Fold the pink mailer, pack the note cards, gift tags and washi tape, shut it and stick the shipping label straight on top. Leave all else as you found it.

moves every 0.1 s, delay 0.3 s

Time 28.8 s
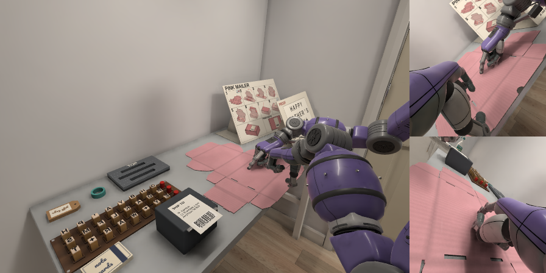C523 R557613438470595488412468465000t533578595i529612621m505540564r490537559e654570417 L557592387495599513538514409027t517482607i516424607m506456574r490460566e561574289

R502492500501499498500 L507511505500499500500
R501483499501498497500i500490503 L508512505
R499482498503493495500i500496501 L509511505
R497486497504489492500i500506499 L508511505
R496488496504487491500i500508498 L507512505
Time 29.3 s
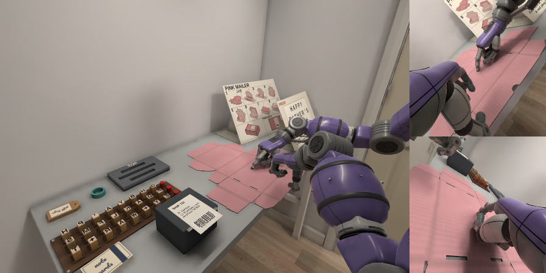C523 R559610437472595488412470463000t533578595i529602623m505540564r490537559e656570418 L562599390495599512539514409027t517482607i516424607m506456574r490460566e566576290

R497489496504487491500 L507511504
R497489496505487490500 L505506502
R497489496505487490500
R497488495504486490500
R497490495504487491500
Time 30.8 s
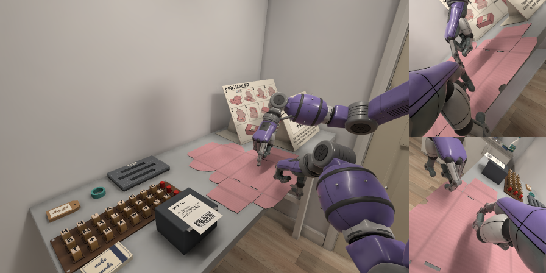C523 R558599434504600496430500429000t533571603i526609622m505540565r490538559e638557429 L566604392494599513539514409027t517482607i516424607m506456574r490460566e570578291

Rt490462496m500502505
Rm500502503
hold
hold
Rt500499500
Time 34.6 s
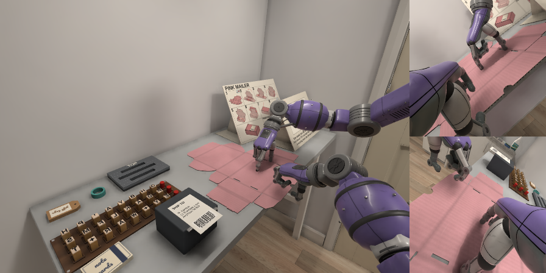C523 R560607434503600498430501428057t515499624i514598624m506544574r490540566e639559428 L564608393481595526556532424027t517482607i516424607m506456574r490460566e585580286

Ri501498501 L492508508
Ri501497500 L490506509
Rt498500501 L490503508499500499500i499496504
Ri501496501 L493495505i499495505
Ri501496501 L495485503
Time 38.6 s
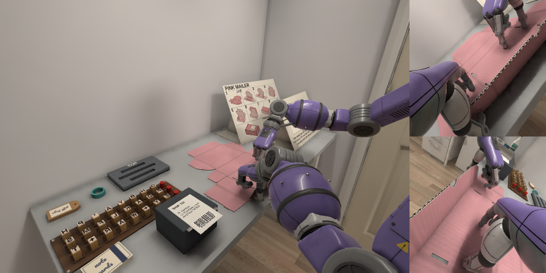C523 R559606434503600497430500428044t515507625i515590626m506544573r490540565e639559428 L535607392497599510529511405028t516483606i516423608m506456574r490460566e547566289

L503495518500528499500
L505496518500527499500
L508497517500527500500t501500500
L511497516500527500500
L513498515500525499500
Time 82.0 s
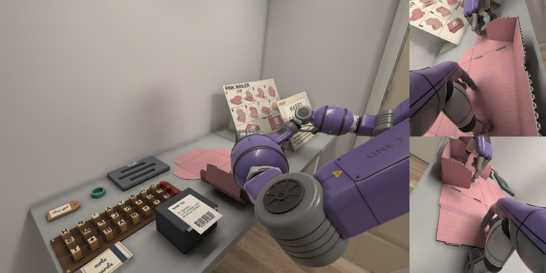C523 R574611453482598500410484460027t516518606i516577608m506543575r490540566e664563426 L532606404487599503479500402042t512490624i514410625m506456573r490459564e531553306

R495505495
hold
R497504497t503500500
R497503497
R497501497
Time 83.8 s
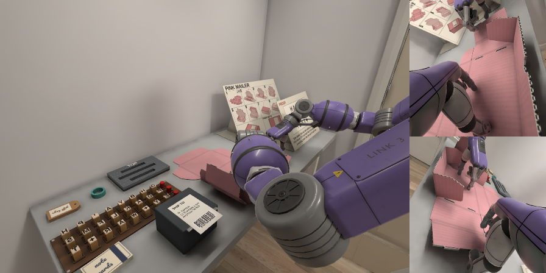C523 R570601449483598500410484460027t517518606i516577608m506543575r490540566e663562428 L532607404487599503479500402042t512491624i514411625m506456573r490459564e531553305

R497504498
R506513508t501499500
R510520511t500498500
R507523509t500497501
R504523504
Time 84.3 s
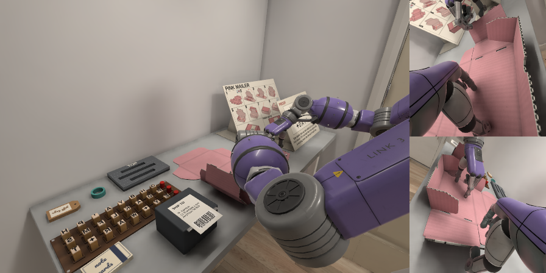C523 R568598447483598500410484460025t518520605i516577608m506543575r490540566e662562428 L532607404487599503479500402042t512491624i514411625m506456573r490459564e531553305

R500520501
R495510495t501499500
R490500489
R488492486t501501499
R489487488t502503499
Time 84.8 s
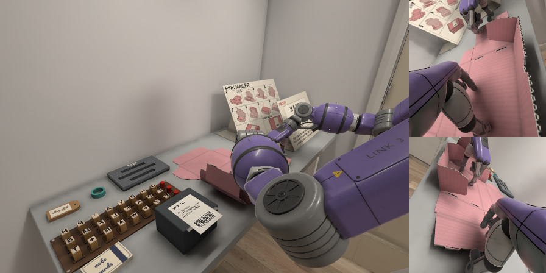C523 R572608451483598499410484460029t516516607i516577608m506543575r490540566e663563426 L532607404487599503479500402042t512491624i514411625m506456573r490459564e530553305

R489486488t502504498
R488489487t503505498
R486494484
R484500482t503506498
R488505486t503506498
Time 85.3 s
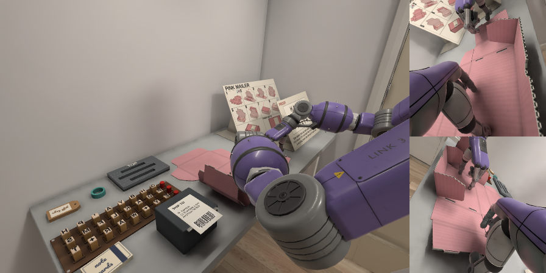C523 R568602447483599500410484460031t515514607i516577608m506543575r490540566e662563427 L531607403487599504479501402046t510496624i513415625m506456573r490459564e531553305

R492508490t503505498
hold
Rt503501499
Rt502499500
Rt502497501
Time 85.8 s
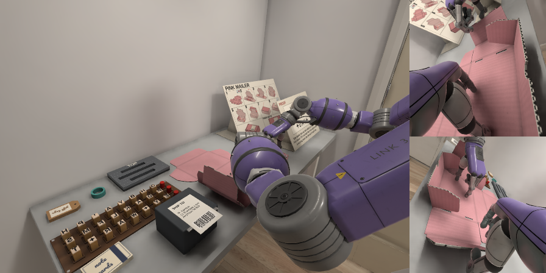C523 R565598443483599500410485460024t516521605i516577608m506543575r490540566e660563427 L531607403487599504479502402048t509499624i512415625m506456573r490459564e531553304

Rt501496502
Rt501495502
R497510496t501494502
R498504497t501494502
R497500496
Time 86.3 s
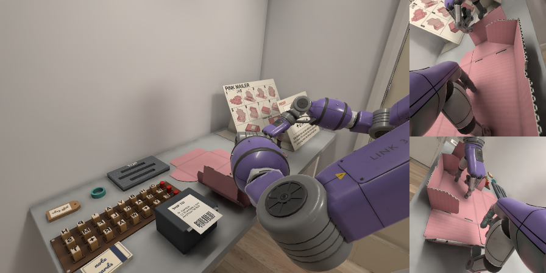C523 R565598443483599500410484460024t517521605i516577608m506543575r490540566e660563427 L531607403487599504479502402048t509499624i512414625m506456573r490459564e531553304

R494499493
R493498491
R493499491t503499500
R497502497
R505506506t503500500
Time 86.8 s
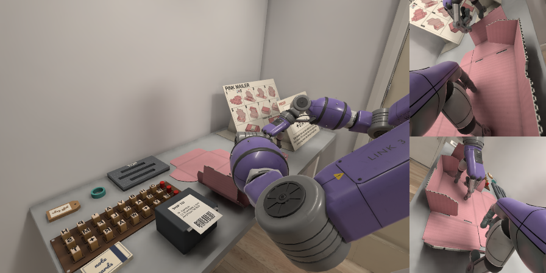C523 R563596441483599499410484460029t515516607i516577608m506543575r490540566e659563427 L531607403487599504479502402048t509499624i513415625m506456573r490459564e530553304

R511510512
R512513514
R511513514t499501500
R510515513
R506516509t498502500
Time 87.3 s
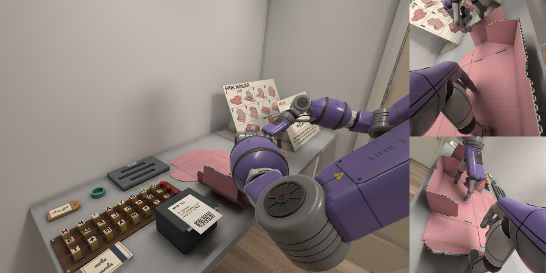C523 R566598444482598499410484460029t519516607i516577608m506543575r490540566e661563427 L531607403487599504479502402048t509499624i513415625m506456573r490459564e530553304

R500516502
R497513498
hold
hold
hold
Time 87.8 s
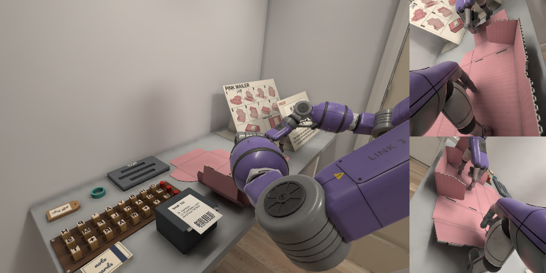C523 R568606447482598499410483460028t516517607i516577608m506543575r490540566e662564426 L531607403487599504479502402048t509499624i513415625m506456573r490459564e530553304

R495504496500499500500
R492505492
R492500492
R493493493
R493490494t500500499
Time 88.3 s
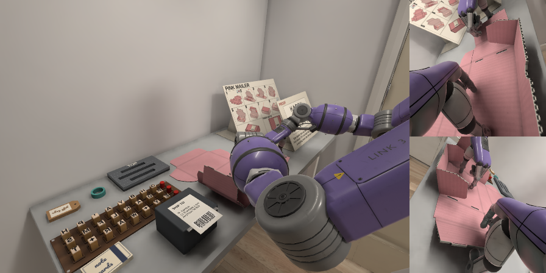C523 R567607445482598499410483459027t516518607i516577608m506543575r490540566e661564425 L531607403487599504479502402048t509499624i513415625m506456573r490459564e530553304

R492490493
R491492491
R490494491
R493498494
hold
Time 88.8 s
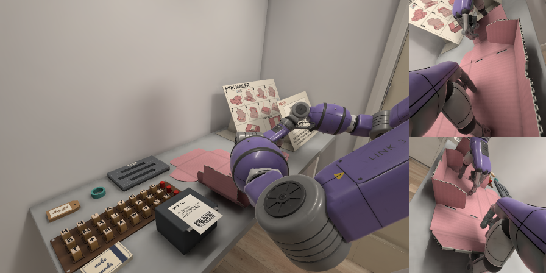C523 R563602441482598499410483459028t516517606i516577608m506543575r490540566e659564425 L531607403487599504479502402048t509499624i513415625m506456573r490459564e530553304

Rt499500500
hold
Ri501497500
Rt501500500i501495500
R499502501t501500500
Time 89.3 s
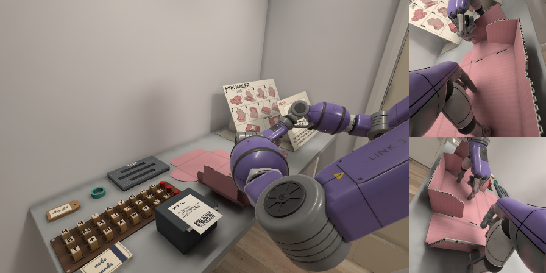C523 R561601439482598499410483459028t516517606i516577608m506543575r490540566e658564425 L531607403487599504479502402048t509499624i513415625m506456573r490459564e530553304

R501502502500499500500i500495500
R502501502499498501500i500495500
R503500503499497501500i500495500
R503500503500497500500i500495500
R503500503500498500500i500495500
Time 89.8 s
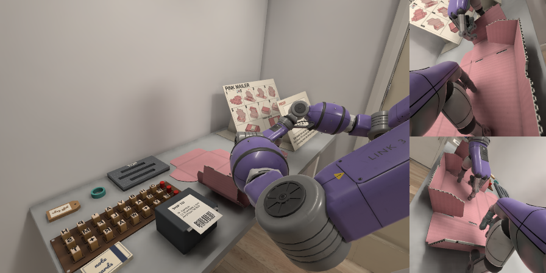C523 R562601439482598499411483458025t516517607i517571608m506543575r490540566e658564425 L531607403487599504479502402048t509499624i513415625m506456573r490459564e530553304

R504501503500497501500i501495500
R504501503499497501500i501495500
R503500503499498500500i501495500
R503500503500497500500i500495500
R503500503500497500500i500495500
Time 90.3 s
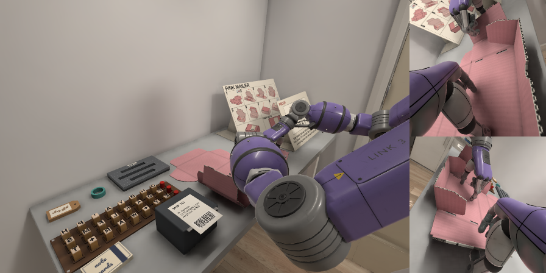C523 R564601440480598497414481453021t516517607i518563608m506543574r490540566e659564426 L531607403487599504479502402048t509499624i513415625m506456573r490459564e530553304

Ri501495500
Ri501495500
Ri501495500
Rt500501500i500499499
Rt500505499i500497497m500500498r500500498
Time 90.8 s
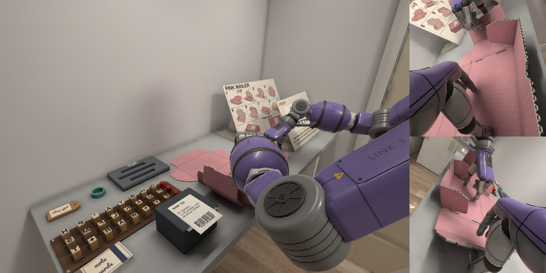C523 R566601441480598496416481450017t516517607i519555608m506543574r490540566e660563427 L531607403487599504479502402048t509499624i513415625m506456573r490459564e530553304

Rt500509498i501495495m500500497r500500497
Rt501511497i502492495m500500497
Rt501508498m500500497r500500497
Rt501509498i500493498m500500497r500500497
R499501501t501509498i500494499m500500497r500500497
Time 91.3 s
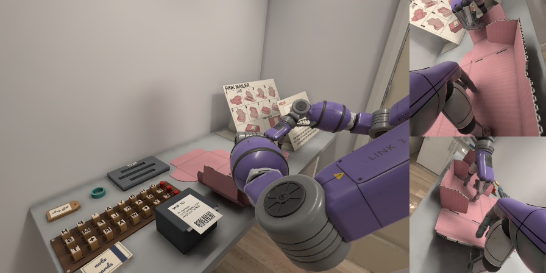C523 R566601441480598496416481450009t516523606i520550604m506543572r490540564e660563427 L531607403487599504479502402048t509499624i513415625m506456573r490459564e530553304

R499500501m500500497r500500497
R496492498502501496500i501493496m500500497r500500497
R493484495505501492500t500506496i502491494m500500497
R490481492506501491500i502490493m500500497r500501498
R489481491506501491500i503489492m500500497
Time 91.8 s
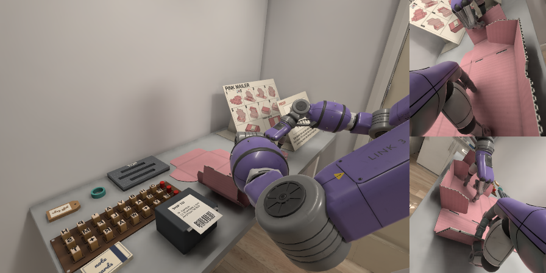C523 R566599440482598497415483450000t518532607i520548606m506544567r490540559e659563427 L531607403487599504479502402048t509499624i513415625m506456573r490459564e530553304

R487483489506501491500t501506495m500501498r500501498
R486485487506501491500m500501498r499501499
R484487486505501491500
R483489485505501491500m500501499r500502499
R483492484504501492500
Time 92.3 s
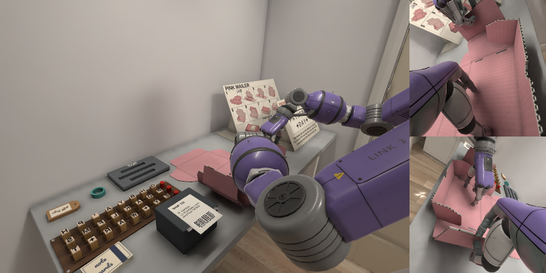C523 R561590435499600508413503450000t517533608i520548607m506544563r490542556e650558431 L531607403487599504479502402048t509499624i513415625m506456573r490459564e531553304

R483494483503501494500
R482497483503500496500
R483500483502500497500t501505495i503488490
R483503483501501497500
R482506483501501497500
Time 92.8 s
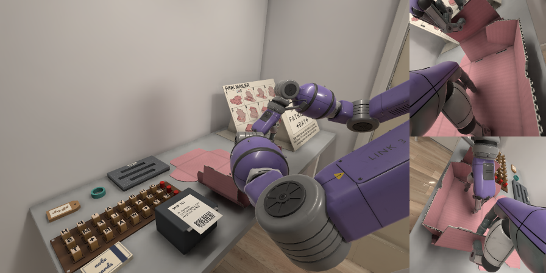C523 R553586427512598514414517452000t517533608i520548608m506545562r490544555e636555430 L531607403487599504479502402048t509499624i513415625m506456573r490459564e531553304

R483510485
R485512486
R491509493
R496506499t501505495i503487488
R498505501
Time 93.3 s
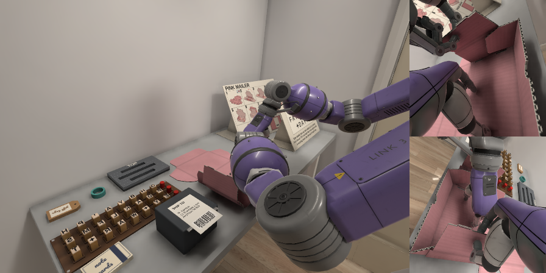C523 R545588417516597517415522452000t517533608i519549608m506545562r490544556e626555425 L531607403487599504479501402048t509499624i513414625m506456573r490459564e531553305

hold
R499504503t501504498i503489491
R504500509t500501499i501496497
R510497516t500499500i500501500
R514496520499501502500t500498500
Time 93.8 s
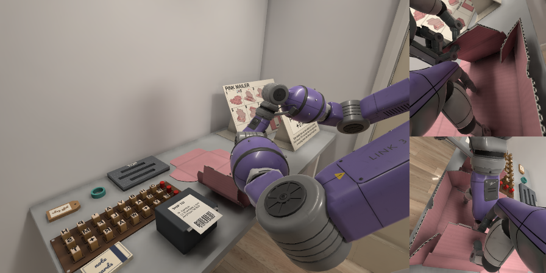C523 R544588416516597517415522452000t517533607i520549608m506545562r490544556e625555425 L531607403487599504479501402048t509498624i513414625m506456573r490459564e531553304

R515497520498500503500t500498500i500502501r500500501
R515499520497500502500t500497500i500502501
R516501520497500502500t500494501i499507501m500499502r500499502
R516504521497500504500t500490499i498516499m500499506r500498505
R515504520497500506500t499488500i497519498r500499505
